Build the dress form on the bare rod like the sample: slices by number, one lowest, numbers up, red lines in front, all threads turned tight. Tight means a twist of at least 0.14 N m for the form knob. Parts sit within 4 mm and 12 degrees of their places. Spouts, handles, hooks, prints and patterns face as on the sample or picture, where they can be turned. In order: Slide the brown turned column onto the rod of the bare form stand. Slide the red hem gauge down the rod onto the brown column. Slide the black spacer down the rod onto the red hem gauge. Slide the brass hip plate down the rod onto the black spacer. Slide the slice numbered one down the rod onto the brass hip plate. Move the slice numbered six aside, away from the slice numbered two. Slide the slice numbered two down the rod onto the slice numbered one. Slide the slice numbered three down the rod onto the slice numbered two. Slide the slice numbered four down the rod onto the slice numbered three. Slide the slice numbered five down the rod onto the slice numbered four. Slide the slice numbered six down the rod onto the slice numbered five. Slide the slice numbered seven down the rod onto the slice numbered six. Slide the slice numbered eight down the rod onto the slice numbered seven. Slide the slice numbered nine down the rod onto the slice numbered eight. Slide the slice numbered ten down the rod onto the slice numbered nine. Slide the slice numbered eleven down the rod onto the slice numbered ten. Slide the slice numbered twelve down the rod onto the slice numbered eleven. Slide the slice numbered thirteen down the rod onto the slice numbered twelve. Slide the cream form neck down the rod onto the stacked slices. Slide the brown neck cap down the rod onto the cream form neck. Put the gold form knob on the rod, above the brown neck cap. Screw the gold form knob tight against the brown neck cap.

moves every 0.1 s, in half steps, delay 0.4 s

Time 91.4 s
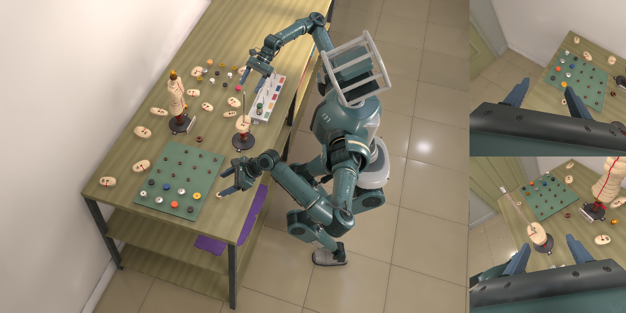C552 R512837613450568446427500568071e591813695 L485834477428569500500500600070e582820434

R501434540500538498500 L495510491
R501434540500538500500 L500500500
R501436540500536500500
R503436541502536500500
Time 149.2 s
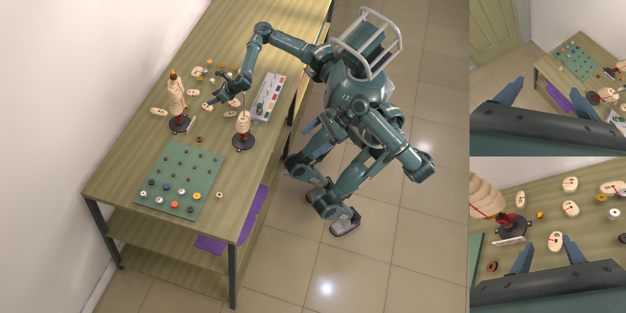C552 R468878635431568525535501594057e531825693 L561802501431569480472501596092e653804477

R493524511500528500500
R497514506500516500500
R500506502
hold
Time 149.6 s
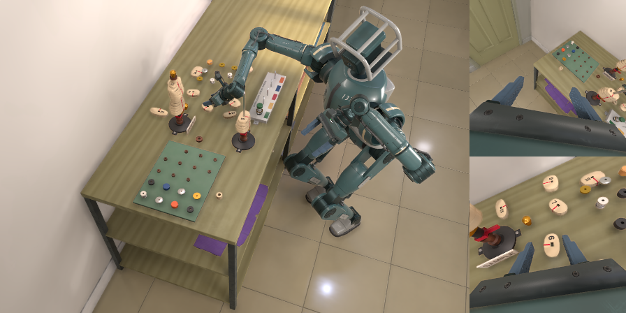C552 R465883639440568542559501581057e526827684 L561802501431569480472501596092e653804477

hold
R495518505
R489534509
R489540511
R491534507
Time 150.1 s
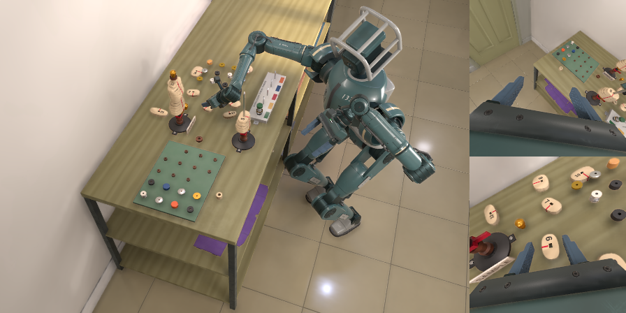C552 R465886640445568548567501575057e524829680 L561802501431569480473501596092e653804477

R496526503
R498520500
R500510498
hold
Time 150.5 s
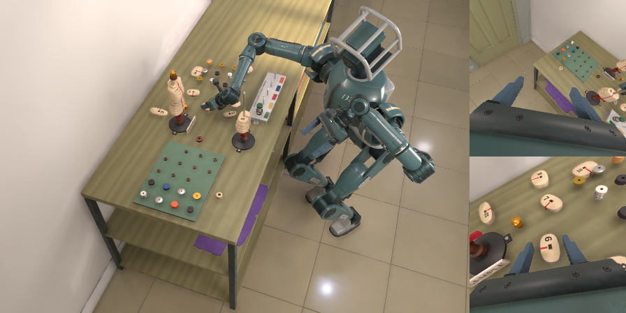C552 R463892641445568548567501575057e524831680 L561802501431569480473501596092e653804477

hold
R500500502500500500460
R500500502500500500460
R500500500500500500460
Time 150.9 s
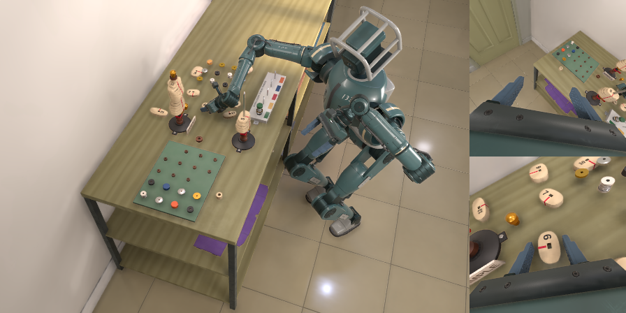C552 R462896641445568548566501575057e524833679 L561802501431569480473501596092e653804477

R500500500500500500460
R500500500500500500490
R500500500500500500490
R500500500500500500490
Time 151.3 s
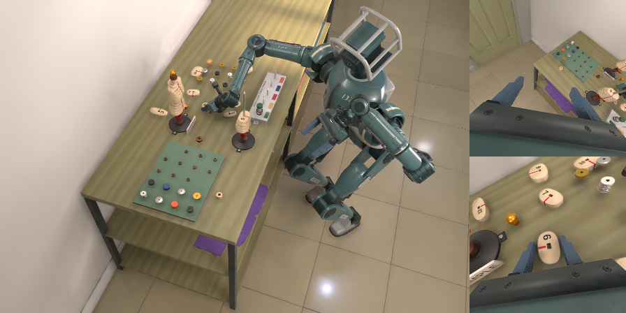C552 R462896641445568548566501575043e524833679 L561802501431569480473501596092e653804477

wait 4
R500472500e502482502
R500444498500496500500e505472511
R503430490500484500500e511470524
R508434485500470500500e518468535
R511436479502462500500e521472539
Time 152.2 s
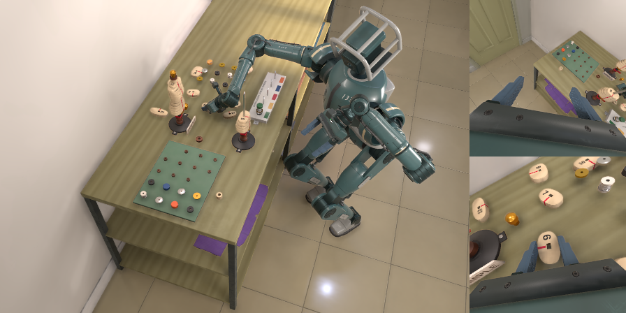C552 R462896641445568548566501575040e524833679 L561802501431569480473501596092e653804477

R515436474500460500500
R518436470500462500500
R518438468500462500500
R520436466500462500500
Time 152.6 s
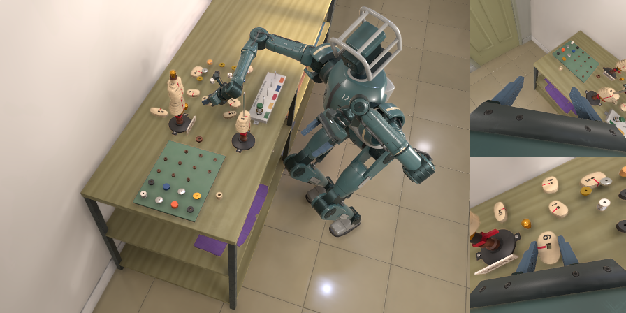C552 R463881639438568539554501584040e526827684 L561802501431569480473501596092e653805477

R522438467500462500500
R523436465500462500500
R523436465500462500500
R525436465500462500500
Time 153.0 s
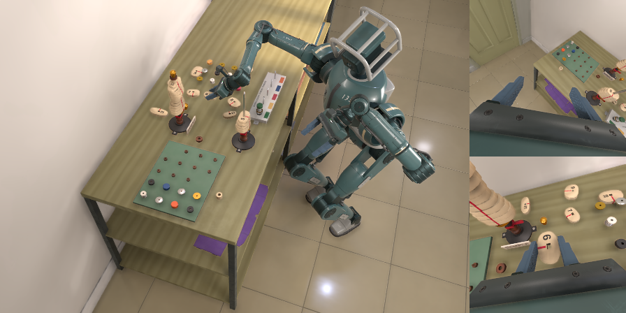C552 R467868633429568520528501596040e531822692 L561802501431569480473501596092e653805477

R527438463500462500500e518482518
R527438461500462500500
R527438459500462500500
R529438461500462498500
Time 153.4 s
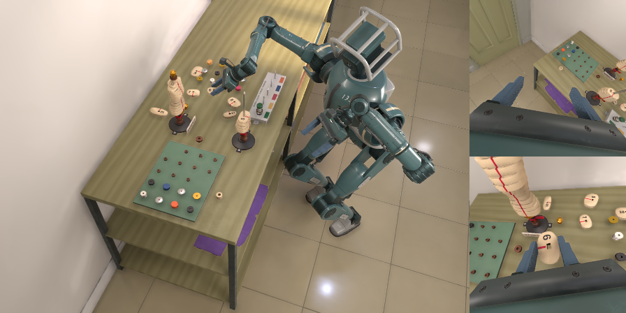C552 R473854625426568499500501600040e535820697 L561802501431569480473501596092e653805477

R529438461500462500500
R532438458500460500500
R534442458500462500500
R536442456500462500500
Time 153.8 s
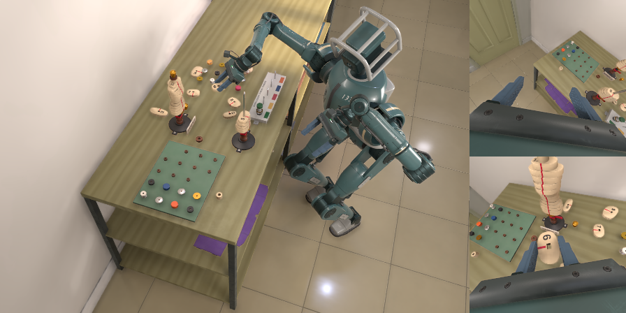C552 R479840617429568479472500596040e538817700 L561802501431569480473501596092e653805477

R538444456500462500500
R538448454500462500500e498478488
R540450453498462500500e496480485
R543454451498460500500e494480481
